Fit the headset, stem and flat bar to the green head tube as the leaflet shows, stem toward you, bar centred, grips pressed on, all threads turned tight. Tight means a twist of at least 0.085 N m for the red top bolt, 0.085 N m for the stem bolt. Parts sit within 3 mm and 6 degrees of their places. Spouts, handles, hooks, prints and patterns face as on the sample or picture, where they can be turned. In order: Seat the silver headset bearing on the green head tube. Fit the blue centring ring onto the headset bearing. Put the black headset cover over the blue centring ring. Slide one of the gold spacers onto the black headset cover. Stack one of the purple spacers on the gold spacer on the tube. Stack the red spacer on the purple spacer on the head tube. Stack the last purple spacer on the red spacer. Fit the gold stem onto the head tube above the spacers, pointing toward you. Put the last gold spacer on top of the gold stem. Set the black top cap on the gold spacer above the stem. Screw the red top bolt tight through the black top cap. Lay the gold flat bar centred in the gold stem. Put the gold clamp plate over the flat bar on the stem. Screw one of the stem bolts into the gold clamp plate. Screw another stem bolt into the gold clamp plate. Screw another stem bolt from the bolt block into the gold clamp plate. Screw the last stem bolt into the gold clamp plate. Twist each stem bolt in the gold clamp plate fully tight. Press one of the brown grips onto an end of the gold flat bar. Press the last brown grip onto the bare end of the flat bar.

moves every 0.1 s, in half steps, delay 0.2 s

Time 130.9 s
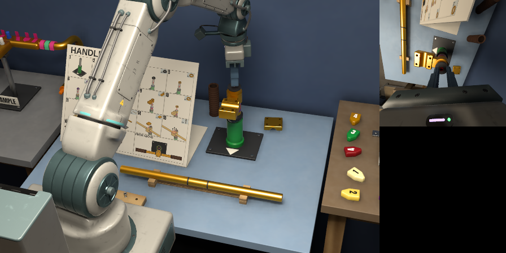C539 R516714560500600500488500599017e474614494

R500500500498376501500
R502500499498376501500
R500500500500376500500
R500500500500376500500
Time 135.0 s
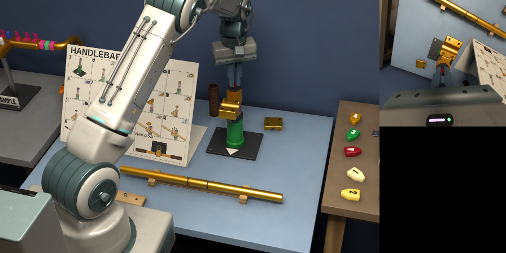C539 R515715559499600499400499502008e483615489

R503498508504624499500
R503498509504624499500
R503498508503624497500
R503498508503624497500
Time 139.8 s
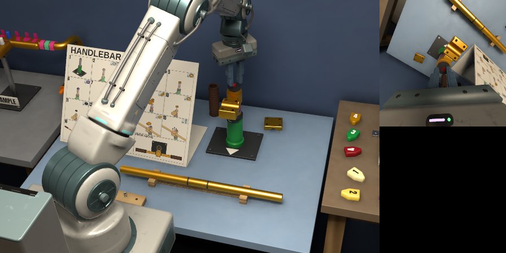C539 R516714560499600500414500449017e488616486

R499500498498378501500
R500500500498376501500
R501500502500376500500e536520482
R500502500500376500500
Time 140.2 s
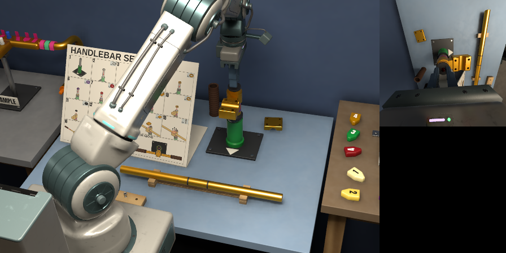C539 R516714560500600500484500401017e494618483

R502502499500376500500
R500504500498376501500
R500504500498386501500
R500502500500426500500
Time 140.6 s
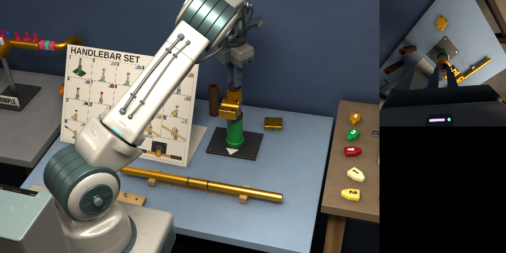C539 R516714560500600500575500433017e502623479

R500500500500470500500
hold
hold
R500500500500502500483
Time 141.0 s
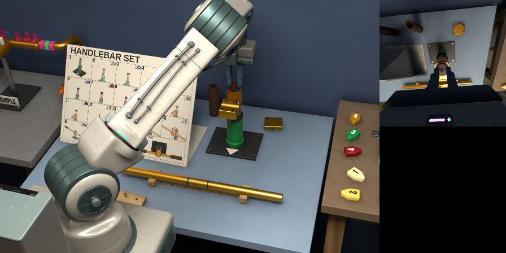C539 R516715560500600500596500472017e504625478

hold
hold
hold
R502500499500508500500
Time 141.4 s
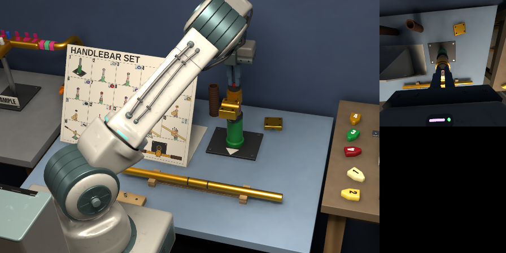C539 R516715560500600500596500472008e504625478

R502500499500548500500
R502500499500594500500
R501500497502620499500
R500500500501624497500
R498500501499622498500
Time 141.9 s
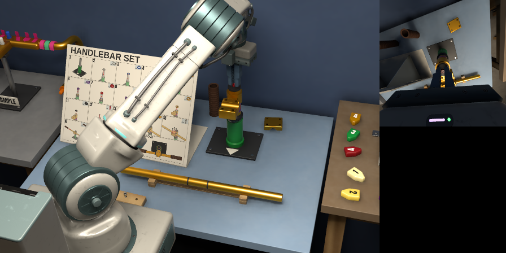C539 R516715560500600500581500442008e502624479

R498498501500622500500
R498498501500624500500e475486513
R499498503502624499500
R497498503502624499500
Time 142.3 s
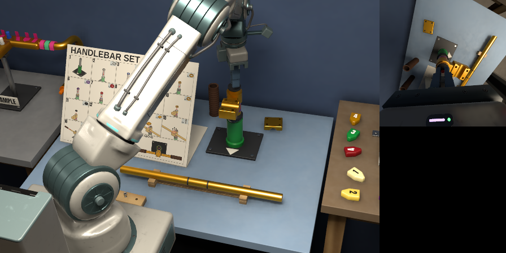C539 R516715559500600500496500400008e494619483

R497498505502624499500
R499498504502624499500
R499498504502622499500
R500498506502622499500
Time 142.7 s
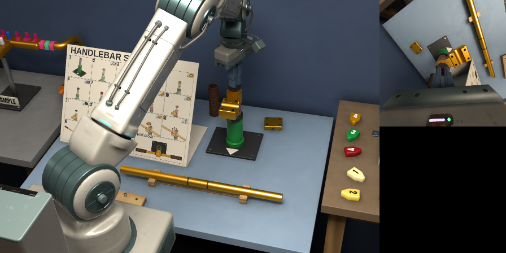C539 R516715559500600499427500432008e490617485

R500498506502624499500
R500498506502624499500
R500498506504624499500
R500498506504624499500
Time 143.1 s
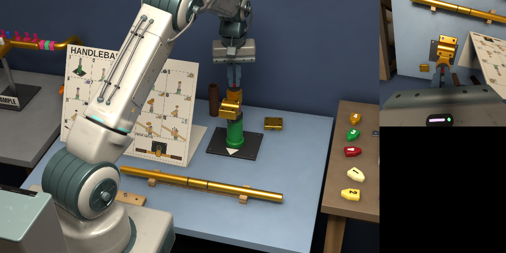C539 R515715559500600499401500513008e483615489

R500498506502624499500
R502498506502622499500
R502498506501622497500
R502498506501624497500
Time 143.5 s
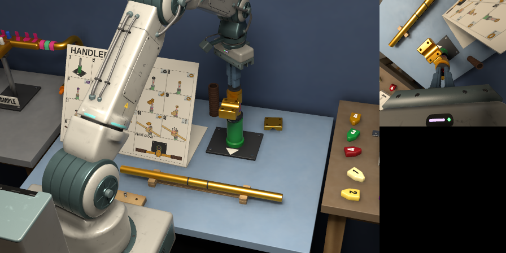C539 R515715559499600500447500585007e476614493

R504498505501624497500
R503498503502624499500
R503498503502624499500e475504515
R503498503502624499500
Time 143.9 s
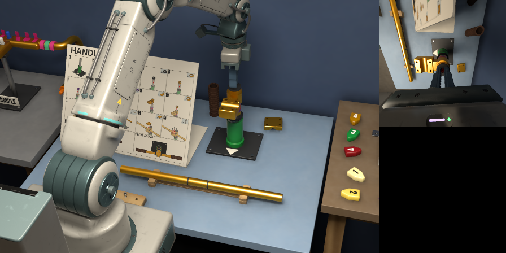C539 R515715560500600499542501591007e468616498

R501498502501624497500
R501496502499624498500
R501496502500624500500
R501496502502622499500
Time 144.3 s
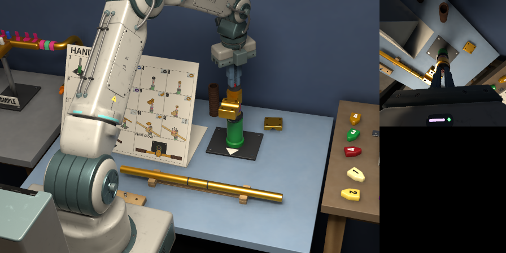C539 R515716560500600500594500535007e464617500

R499496503502614499500
R499496503500574500500
R499496503500530500500
hold
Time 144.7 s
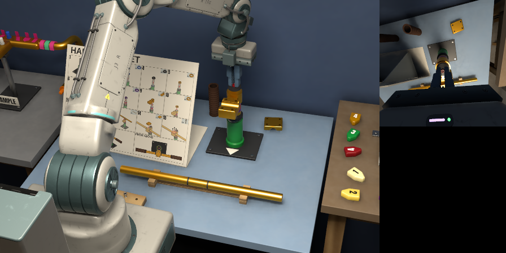C539 R516716560500600500588500452008e458619504

hold
R496496501500500500510
hold
R498498501
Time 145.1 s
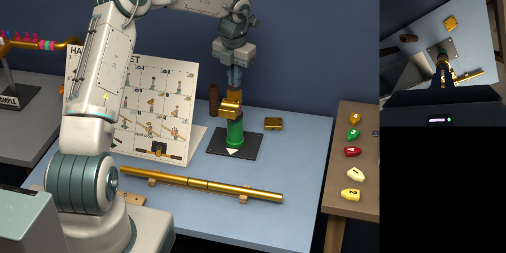C539 R516716560500600500580500440008e457620505

hold
R500502500500500500500
hold
hold
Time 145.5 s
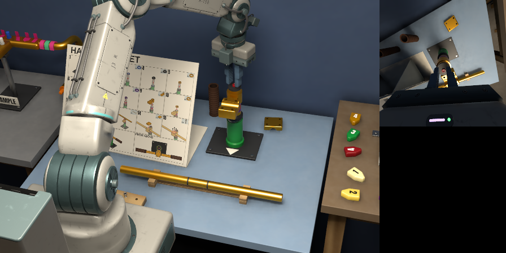C539 R516715560500600500580500441018e457620505

R502500499
hold
hold
hold
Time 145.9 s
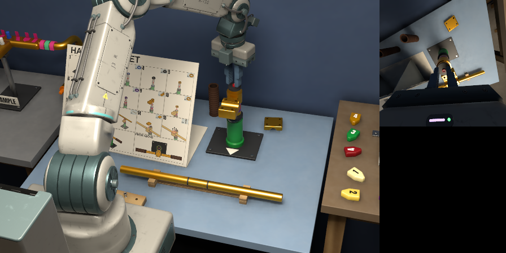C539 R515715560500600500580500440018e457620505

R499480498
R498462494500496500503
R492452482500480500500
R486458465500462500503
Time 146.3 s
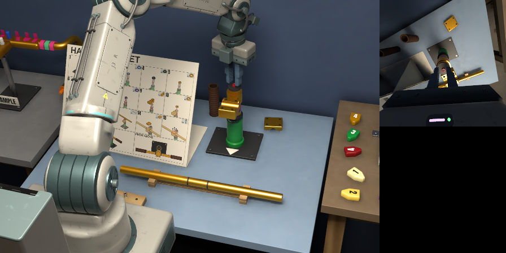C539 R516713560500600500580500441018e457619505

R481472449500444500500
R478488440500434500504
R476504436500430500500
R476512434500428500504
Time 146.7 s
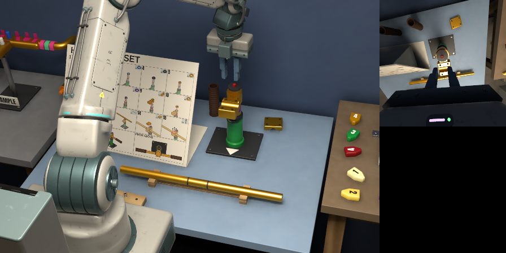C539 R512706552500600500595500468028e455611498

R476522434498428501500
R476530434498428501504
R476540436498428501500
R476546436500428500504
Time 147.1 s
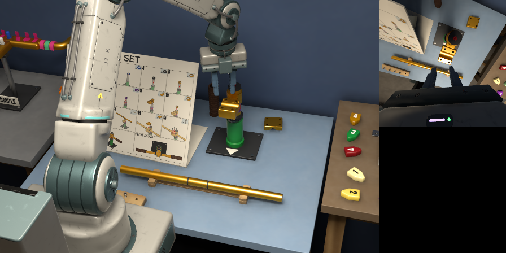C539 R507710537500600500597500525036e455600486

R476556434500428500500
R476564436500430500503
R477576438500432500500
R478584442500434500500
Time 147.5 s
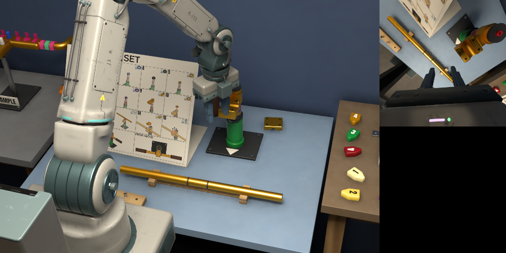C539 R502721523500600500572500569043e459597481

R481590449498444501500
R487590460498456501503
R491586473500470500500
R494580483500480500500
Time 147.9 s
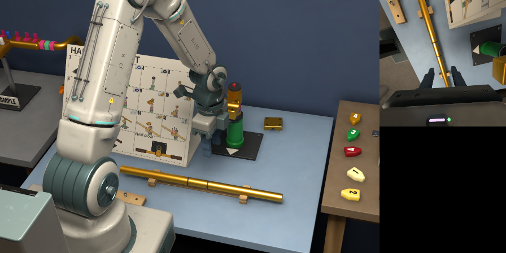C539 R498739513500600500539500592046e469602483

R497570491500490500500
R498558494500496500500
R499534498
hold
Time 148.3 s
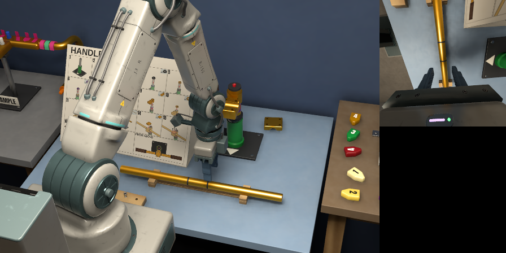C539 R497753510500600500530500595046e476610488

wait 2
R500500500
R500502500
R501512502500498500500
R502524506
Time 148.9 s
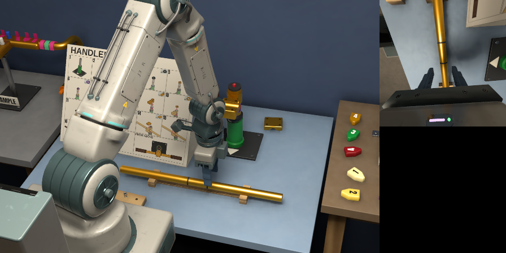C539 R497756510500600500530500595046e478613490

R502534506
R501536504
R500534500
R500528500
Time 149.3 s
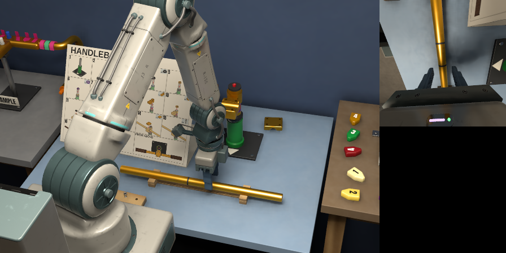C539 R497762511500600500529500596046e481618493

R500516500
hold
hold
hold
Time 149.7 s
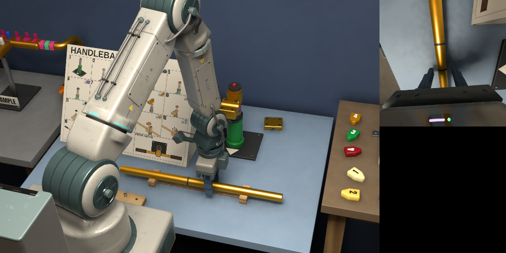C539 R497766511500600500529500596046e482621495

hold
R500500500500500500460
R500500500500500500460
R500500500500500500469
hold
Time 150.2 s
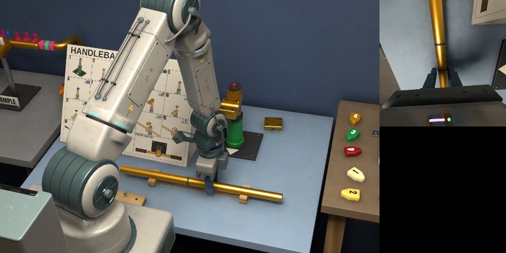C539 R497766511500600500529500596021e482621495

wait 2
R500484500
R501464502
R504442505
R508428510e474448467
R515410520
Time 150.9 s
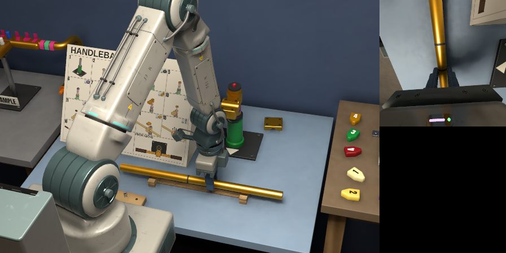C539 R497762511500600500529500596022e481618494

R523396530
R529390541
R532392544
R537396549
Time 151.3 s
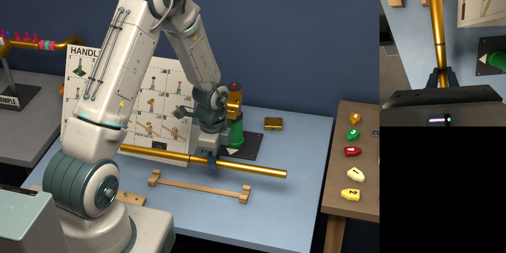C539 R500745515500600500529500596022e474607486

R539400554
R546406561
R548416566
R550436568
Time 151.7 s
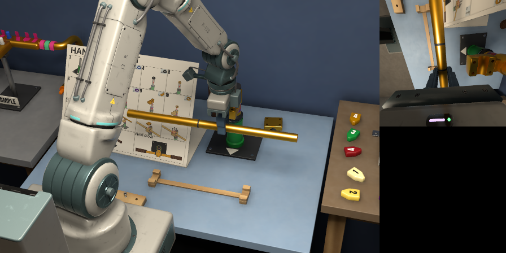C539 R509721527500600500529500596022e467599480

R547462564
R538500550
R524530534
R511542515
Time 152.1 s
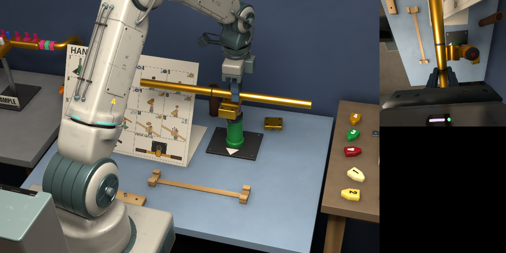C539 R517710539500600500529500596022e469602483

R504536505
R500520500
hold
hold
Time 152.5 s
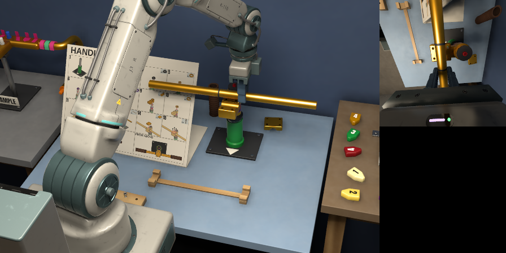C539 R521716544500600500529500596022e473608488

hold
R499508498500502500500
R497520497500504500500
R497526497
R497524499
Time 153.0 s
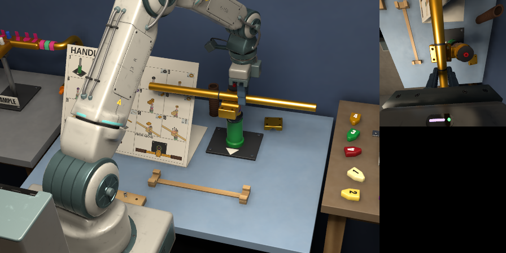C539 R521718543500600500529500596022e473609489

R499520498
R500514500
R500506500
hold
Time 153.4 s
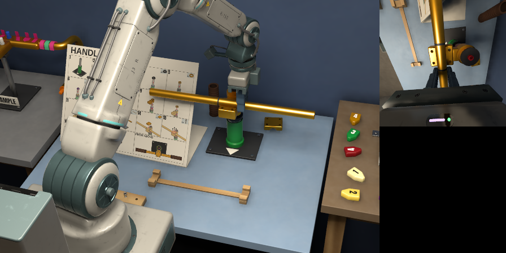C539 R520724543500600500531500595022e474611490

hold
R500504500500500500516
hold
hold
hold
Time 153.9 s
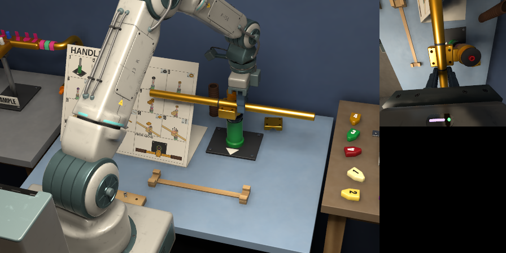C539 R520724543500600500531500595022e474611490

hold
hold
R500488500
R500476500
